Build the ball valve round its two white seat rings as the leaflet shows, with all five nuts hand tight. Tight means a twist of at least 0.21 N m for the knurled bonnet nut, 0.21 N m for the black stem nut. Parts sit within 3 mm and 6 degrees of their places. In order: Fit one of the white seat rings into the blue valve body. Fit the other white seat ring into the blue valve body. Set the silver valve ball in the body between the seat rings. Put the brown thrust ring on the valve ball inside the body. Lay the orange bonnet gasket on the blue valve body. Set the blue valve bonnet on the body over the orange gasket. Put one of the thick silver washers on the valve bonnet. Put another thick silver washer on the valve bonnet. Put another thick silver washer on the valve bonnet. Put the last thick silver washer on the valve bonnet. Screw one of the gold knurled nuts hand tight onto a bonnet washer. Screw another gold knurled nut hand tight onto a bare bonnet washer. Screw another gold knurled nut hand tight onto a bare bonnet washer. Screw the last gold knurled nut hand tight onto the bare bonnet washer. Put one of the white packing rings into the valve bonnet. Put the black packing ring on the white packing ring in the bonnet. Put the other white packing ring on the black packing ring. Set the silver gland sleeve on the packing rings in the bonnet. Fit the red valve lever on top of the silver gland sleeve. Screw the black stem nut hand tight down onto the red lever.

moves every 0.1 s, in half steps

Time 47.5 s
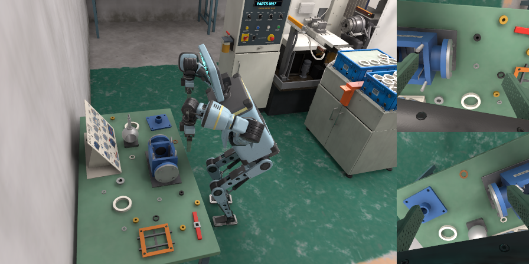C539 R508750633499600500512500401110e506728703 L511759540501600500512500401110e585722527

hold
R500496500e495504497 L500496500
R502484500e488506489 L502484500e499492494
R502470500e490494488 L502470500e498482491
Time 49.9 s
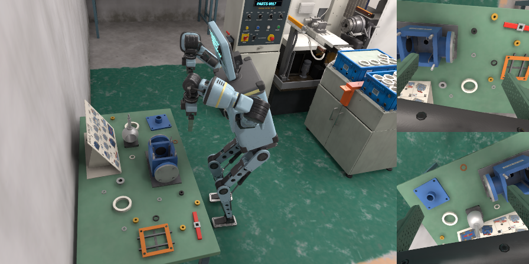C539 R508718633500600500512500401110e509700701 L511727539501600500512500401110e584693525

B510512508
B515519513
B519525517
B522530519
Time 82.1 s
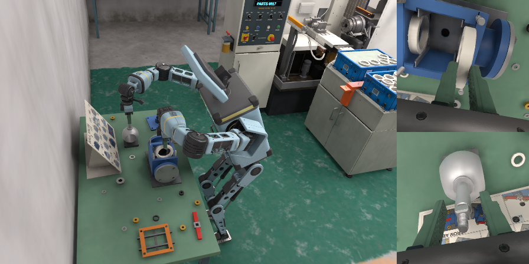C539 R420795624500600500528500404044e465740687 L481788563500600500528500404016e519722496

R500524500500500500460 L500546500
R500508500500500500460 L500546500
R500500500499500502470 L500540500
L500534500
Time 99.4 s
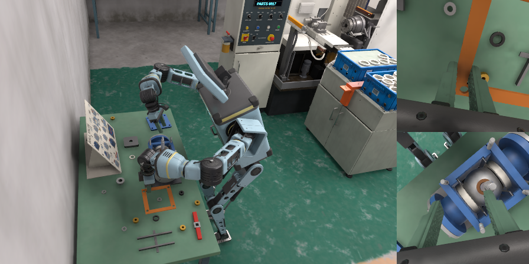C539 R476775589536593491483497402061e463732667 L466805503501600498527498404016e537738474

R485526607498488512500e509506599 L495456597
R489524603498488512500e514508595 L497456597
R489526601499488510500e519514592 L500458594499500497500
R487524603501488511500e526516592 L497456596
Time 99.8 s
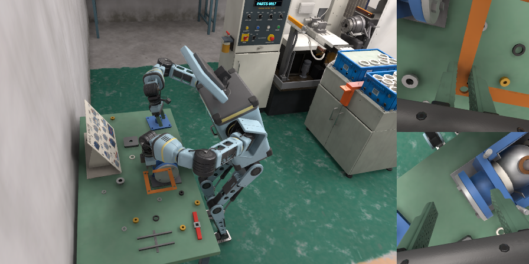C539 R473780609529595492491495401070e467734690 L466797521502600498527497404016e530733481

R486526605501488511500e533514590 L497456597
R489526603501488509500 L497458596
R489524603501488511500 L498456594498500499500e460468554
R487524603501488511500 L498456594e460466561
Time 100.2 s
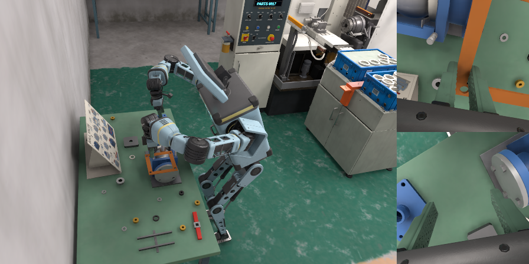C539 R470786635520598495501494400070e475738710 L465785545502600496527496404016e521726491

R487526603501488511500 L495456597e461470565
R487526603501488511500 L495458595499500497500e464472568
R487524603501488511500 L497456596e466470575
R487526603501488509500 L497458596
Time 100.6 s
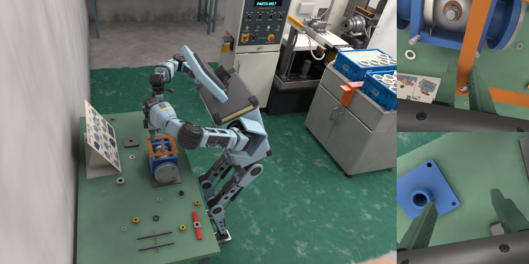C539 R467793658513599496511495401070e490743728 L464776567503600496527495404016e513719507

R487530601501486509500 L497460596
R489540595503486511500 L497470596498500499500
R490554587503488511500 L497490589
R491572570503488511500 L499516558e484502550
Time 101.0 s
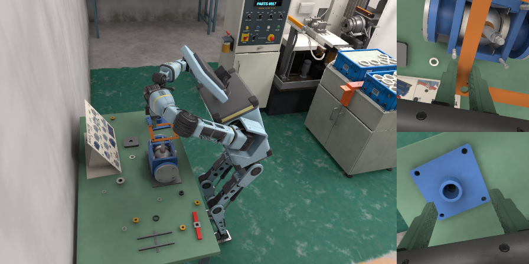C539 R464801676507600498520497402070e506749739 L464771585504600495527494404016e507717524

R493584550503488509500 L499536525
R496576526501490509500 L499528504
R497560510502494507500
R499534504501496504500
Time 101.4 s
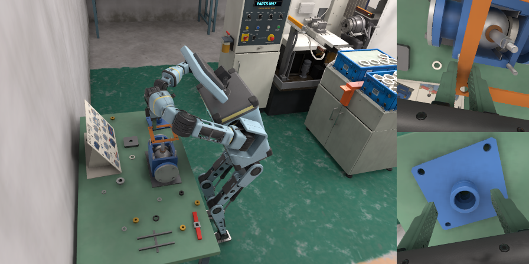C539 R463818683501600500528500404070e511751742 L464776588504600495527494404016e505718527

hold
hold
hold
R487516496 L500526500502500501500
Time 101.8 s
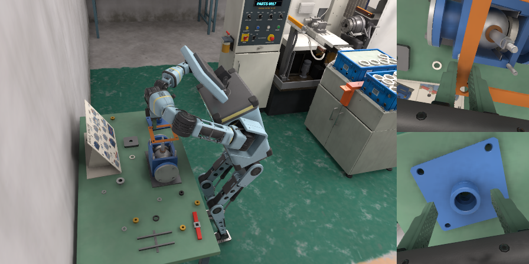C539 R462819683500600500528500404070e512752742 L464777588503600495527494404016e505718526

R473534494 L498552499503500503500
R477546495 L496564499505500504500
R487546496 L497562501507500504500e495528482
R496542499 L501556503505502504500e495524488
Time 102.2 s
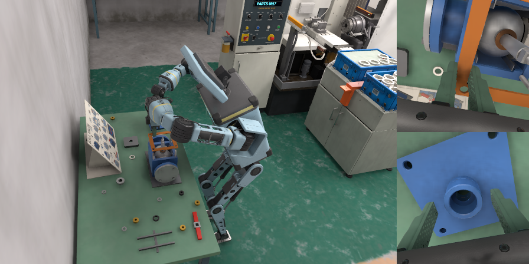C539 R458828682500600500528500404070e506753739 L463789588501600499528499404016e504725523

R500538500502500501460 L500546500503502503500e497518491
R502524501502500501460 L500540500
R500506500500500500460 L500534500
R500500500500500500460 L500532500
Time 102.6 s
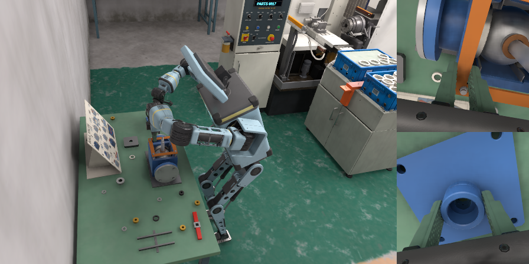C539 R458833682500600501528501404049e505754739 L464799588500600501527501404016e503729522

R499500502500500500490 L500532500
R499500502500500500490 L500532500
R499500502500500500490 L500530500
L500518500
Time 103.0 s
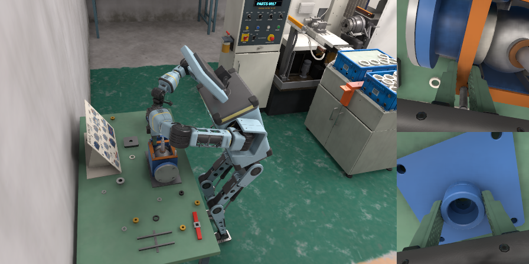C539 R458833682500600501528501404049e505754739 L464806588500600501527501404016e502733522

hold
hold
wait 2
R500468500 L500500500500500500510
R499434497500502500500 L500496500
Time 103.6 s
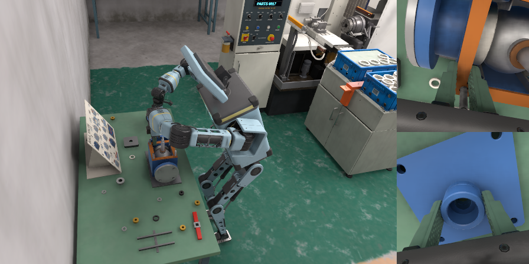C539 R458832682501600501528501404049e505754739 L464806588499600501527501404016e502733522

R499406483 L500470500
R503392471499502502500 L501438498e509464499
R506394454499502502500e482478492 L503414490500502500500e513450493
R509406438e464474480 L507406479500504500516e520452483
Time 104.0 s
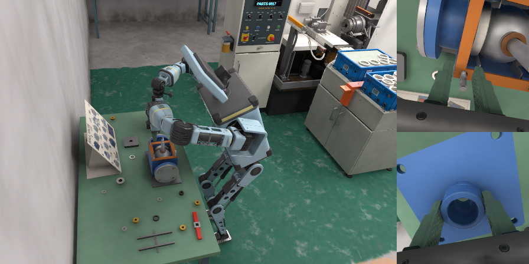C539 R459810677500600501526501403049e505750739 L464794588499600501526501404026e504727522

R511422424500502500500e449474467 L512434447500506500500e526468458
R513434412e438474457 L518472416501508498500e533488427
R513444404500502500500e433474447 L520502397501508498500e540504414
R515448400e431472439 L520518395498508499500e540514418
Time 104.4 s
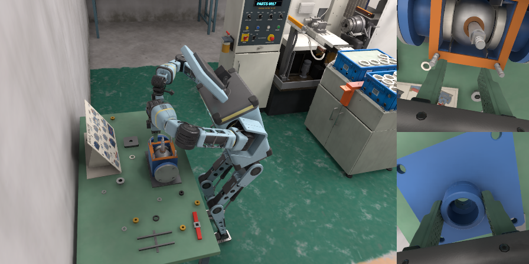C539 R462796658500600501524501403049e491744729 L467786571500600501521501402042e511723507

R516452402500502500500e434468431 L522526398498508499500e546516420
R518452403e437466426 L523526398500508500500e549518423
R516452402497502501500e444464419 L522524398500508500500e554516427
R516454402e449462415 L522526398500508500500
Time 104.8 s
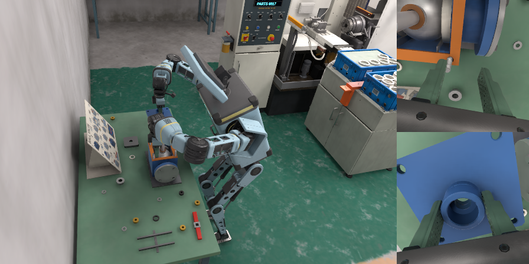C539 R466786637500600500523500403049e477737713 L471791549500600501515501401042e522727490

R516454402500502500500e455462410 L522528398498508499500
R516452402500504500500e462460406 L522528398498506499500
R516452402e469464404 L520538403500506500500
R515454404e477466405 L519554412500508500500
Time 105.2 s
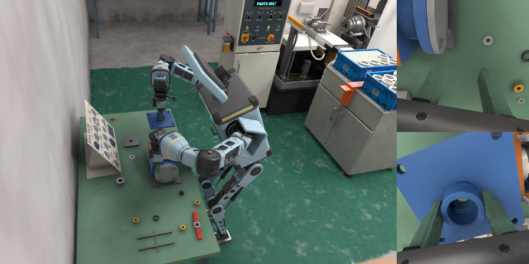C539 R469777615500600500521500402049e468729692 L476798526500600501509501400042e535732477

R515454404499502502500e486464405 L516572430498508499500
R515452404e493464401 L510588449498508499500
R515452404500502500500e499468403 L505600470500506500500
R516456402498502499500e505472403 L502602486500506500500
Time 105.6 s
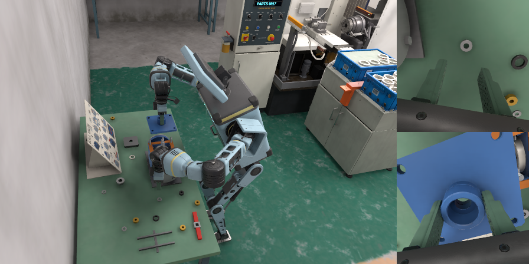C539 R473767594500600501519501402049e466722670 L478817514500600500504500400042e540741472

R516470402497502501500e510478407 L501590496
R515486411499502502500e514486410 L502570501
R510510442e508500442 L500536500
R504532474e500512475
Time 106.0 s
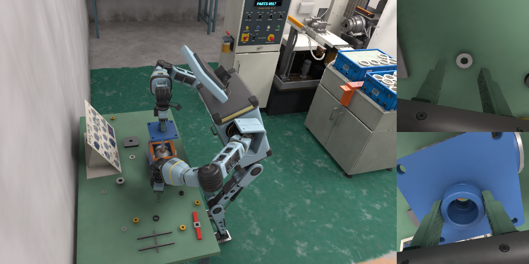C539 R476765575500600501518501402049e468719651 L478832514500600500502500400042e538748473

R499526496e497510497
hold
hold
L502500501
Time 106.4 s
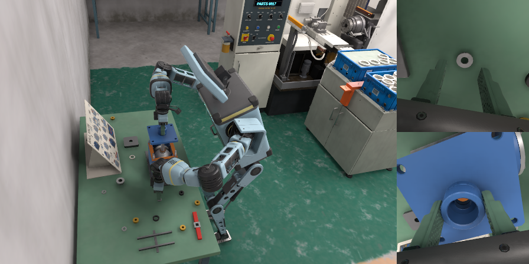C539 R476769574500600500518500402049e468721651 L478832514500600500502500400042e538748473

R502498501 L502502501
R502516501 L501518498
R503534499 L499534496
R503544499 L499538497
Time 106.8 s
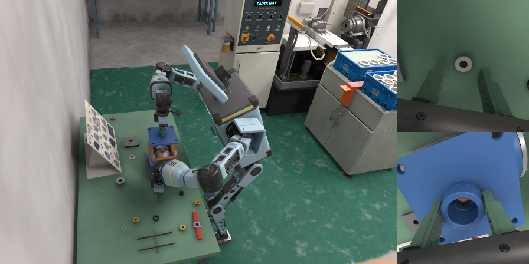C539 R476773574500600500518500402049e467723651 L478836513500600500502500400042e537750473

R502546501 L500532500
R501546503 L500518500
R501546503 L500504500
R502544501
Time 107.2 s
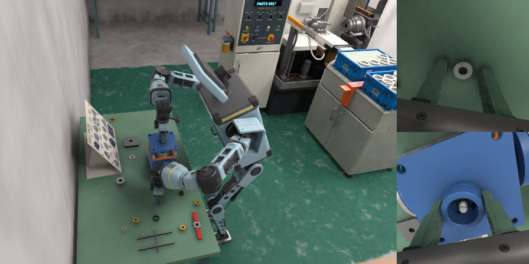C539 R477783574500600500518500402049e465729651 L478840513500600500502500400042e536752474

R502538501
R500532500e498510499
R502528501
R502526501
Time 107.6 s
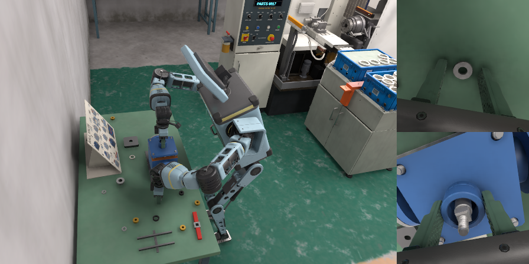C539 R477793574499600500518500402049e465733650 L478840513500600500502500400042e536752474

R502524501
R500512500
hold
hold
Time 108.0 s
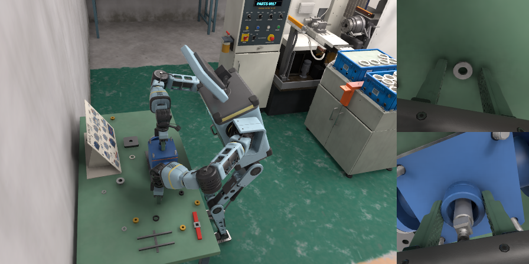C539 R477797574500600500518500402049e464735650 L478840513500600500502500400042e536752474

L500504500
L500508500
R500496500 L500500500
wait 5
L498500499499500502460
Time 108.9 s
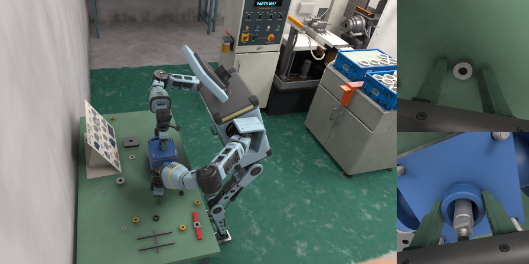C539 R477797574500600500518500402049e464735650 L478840513500600500502500400042e536752474

L498500499499500502460
L500500500500500500460
L500500500500500500472
hold
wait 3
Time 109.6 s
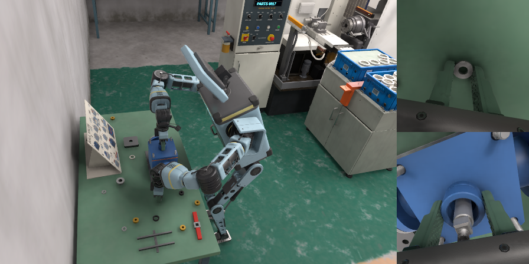C539 R477797574500600500518500402049e464735650 L478840513500600500502500400023e536752474

R500500500500500500510 L502468501
R500494500 L502434501
R502468501 L501410503
R500438500 L502400507e514452494
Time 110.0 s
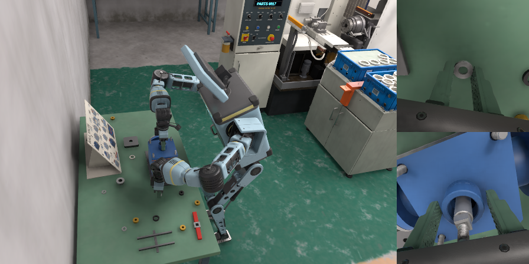C539 R477796574500600500518500402059e465733650 L478831513499600500502500400023e539747472

R500414500 L505396516e511448497
R494406505 L511402533e506454502
R469430526 L517412552e495460509
R443462549 L521424567501500498500e487458515
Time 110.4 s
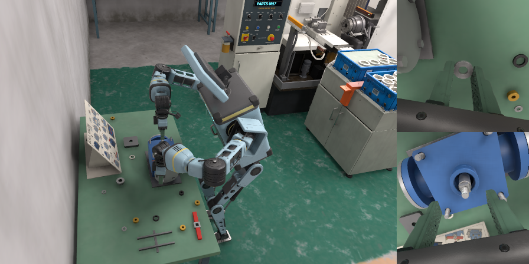C539 R474776576499600500518500402059e466724653 L481806520499600500502500400023e540736473

R425496565 L527442582
R418510569 L528452591
R417518570 L531464594
R420520569 L533466594
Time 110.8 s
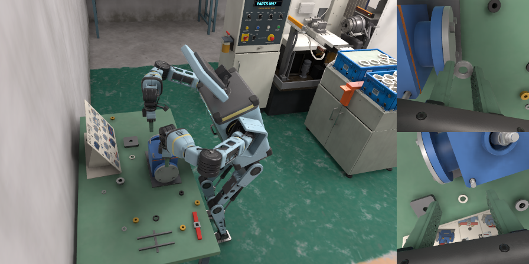C539 R457777591500600500518500402059e464728668 L487795540500600499502500400023e534729479

R425534565 L533466596e459464544
R434546557 L531468594
R459552537e498524527 L528472584
R481548515e500516515 L523476568
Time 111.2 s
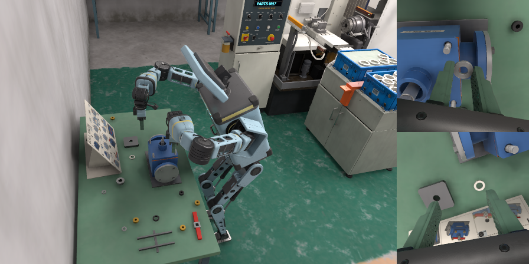C539 R443786603500600500518500402059e464734677 L494788560500600499502499400023e524722489

R495530503 L515486538
R500510500
hold
hold
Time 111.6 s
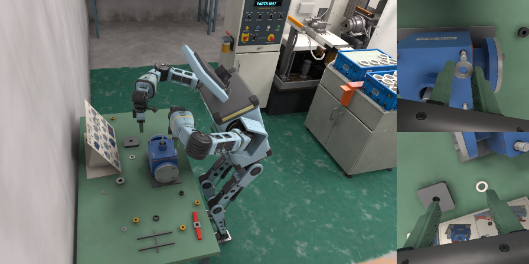C539 R442790603500600500518500402059e464736678 L496786565500600500502500400023e522720493

hold
hold
L498502499
L498508499
L498512499
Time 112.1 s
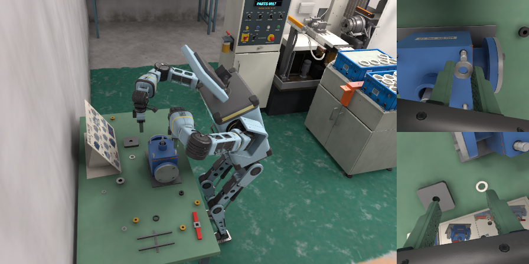C539 R442790603500600500518500402059e464735678 L496787565500600500502500400023e522721493

L498512499
L500510500
L500510500
L498510499
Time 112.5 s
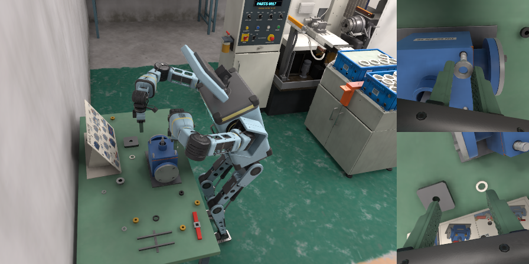C539 R442790603500600500518500402059e464735678 L495790565500600500502500400023e521722492

L498512499
L498512499
L501510498
L501510498
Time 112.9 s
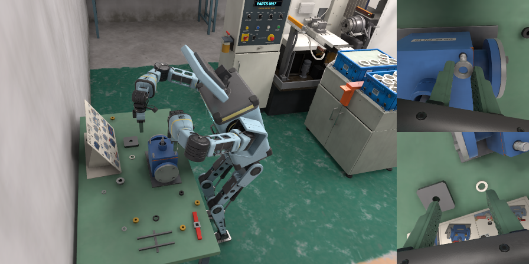C539 R442790603500600500518500402059e464735678 L495792564500600500502500400023e521723492

L500512500
L500512500
L500510500
L500510500
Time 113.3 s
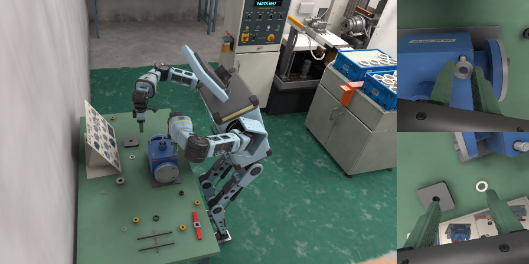C539 R442790603500600500518500402059e464735678 L495795564500600500502500400023e520725492

L500512500
L500512500
L500512500
L500510500
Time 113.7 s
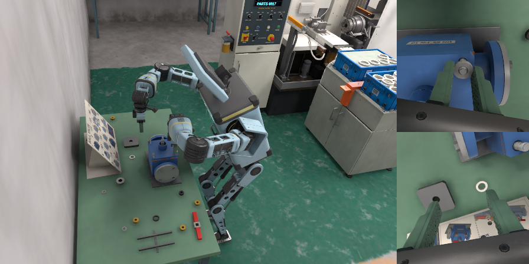C539 R442790603500600500518500402059e464735678 L495798564500600500502500400023e520726492

L500510500
L500512500
L500512500
L500512500
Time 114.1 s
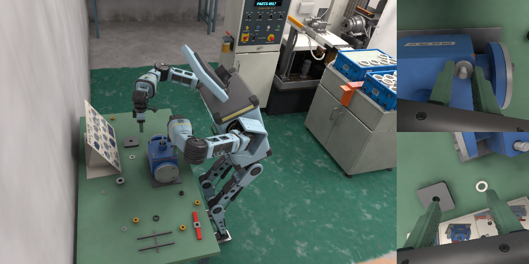C539 R442790603500600500518500402059e464735678 L495800564500600500502500400023e519728492

L500512500
L500510500
L500508500
hold
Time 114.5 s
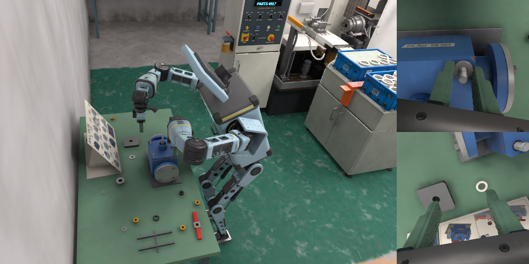C539 R442790603500600500518500402059e464735678 L495802564500600500502500400023e519729493

hold
L500502500500500500510
hold
hold
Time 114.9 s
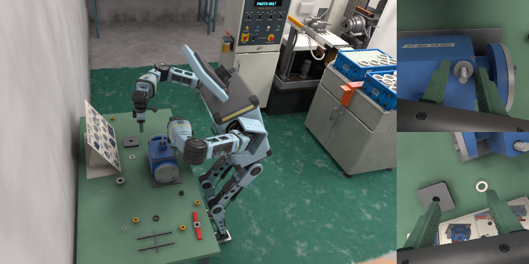C539 R442790603500600500518500402059e464735678 L495802564500600500502500400033e519729493

hold
L500494500
L500472500e506478500
Re501496503 L497446495e516466497
L492430485e524464489
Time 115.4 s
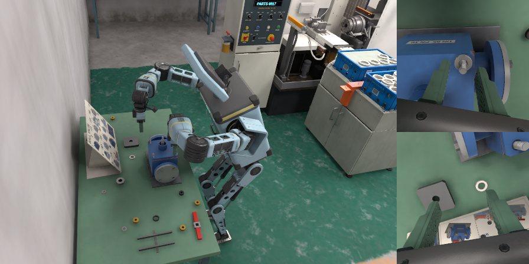C539 R442789603499600500518500402059e464735678 L495796564499600500502500400033e520724492

L485432468
L470440449
L465460439
L469472444
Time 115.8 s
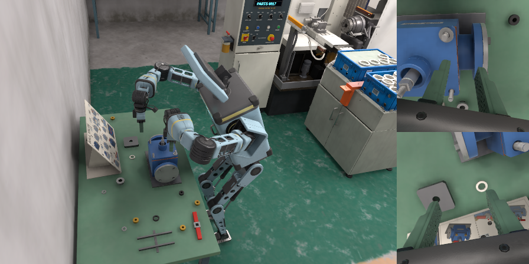C539 R442790603500600500518500402059e464735678 L489783554500600500502500400033e528721487

L480482462
L491492482500500500500
L497498497
hold
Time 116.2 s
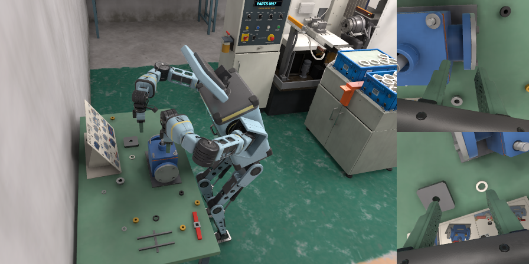C539 R442790603500600500518500402059e464735678 L487781549500600500502500400033e530722484

hold
B502499500
B509494500
B521486500
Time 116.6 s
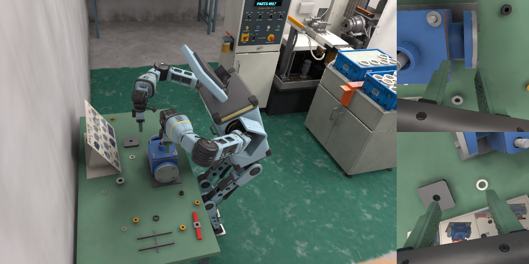C539 R441789604499600500518500402059e462735678 L486780549500600500502500400033e528722485

B533479500
B542473500
B547470500
B548469500
